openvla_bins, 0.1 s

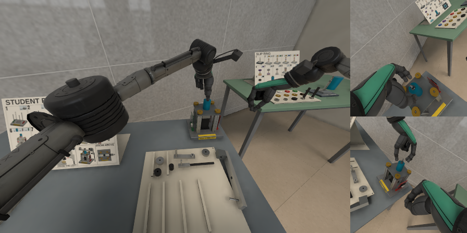R 323 -32 478, -14 86 49, -53 -48 70, 0, tips 14 45 123, 18 52 125, 7 51 124, -10 43 56, -22 42 51. L 152 -100 543, 16 82 55, -22 58 -79, 43, tips 16 -17 124, 24 -76 125, 6 -75 126, -10 -40 66, -22 -39 59. Base. Head 6 21. Camera 1209, -3 -82 -57

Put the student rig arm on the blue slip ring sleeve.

128 128 128 128 128 128 0 128 128 128 128 128 128 128 128 128 128 128 128 128 128 128 129 127 119 131 137 135 93 127 127 128 128 130 128 128 130 128 128 128 128 128 128 128 128 128 128 128 128
